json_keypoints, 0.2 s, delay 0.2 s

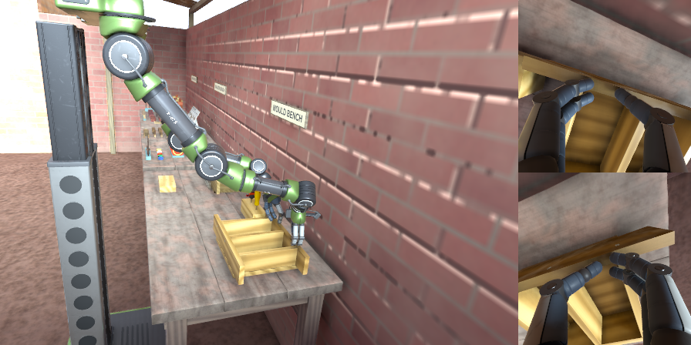R 645 -251 105, 1 -1 -100, -24 -97 0, 9, tips 0 -12 140, 12 15 143, -12 13 143. L 642 -64 108, 27 -1 -96, 25 -96 8, 29, tips 0 23 145, 12 -23 145, -12 -23 147. Base. Camera 88 -1248 745, 34 89 -31, 94 -33 8
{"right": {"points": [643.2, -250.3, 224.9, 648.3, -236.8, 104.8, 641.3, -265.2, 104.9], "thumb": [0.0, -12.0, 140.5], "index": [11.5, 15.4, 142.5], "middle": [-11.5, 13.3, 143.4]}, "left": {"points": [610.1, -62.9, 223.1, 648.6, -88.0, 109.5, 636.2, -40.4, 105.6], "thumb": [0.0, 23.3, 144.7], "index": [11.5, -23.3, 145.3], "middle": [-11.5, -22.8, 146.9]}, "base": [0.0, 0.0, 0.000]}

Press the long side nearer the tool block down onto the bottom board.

{"right": {"points": [633.9, -251.9, 247.3, 638.0, -233.8, 127.2, 628.8, -271.3, 127.4], "thumb": [0.0, -20.5, 144.5], "index": [11.5, 19.9, 146.1], "middle": [-11.5, 19.9, 145.9]}, "left": {"points": [601.0, -63.2, 242.8, 634.9, -80.1, 127.6, 626.1, -46.8, 125.3], "thumb": [0.0, 15.8, 142.9], "index": [11.5, -17.6, 144.9], "middle": [-11.5, -16.2, 144.8]}, "base": [0.2, -0.1, 0.000]}
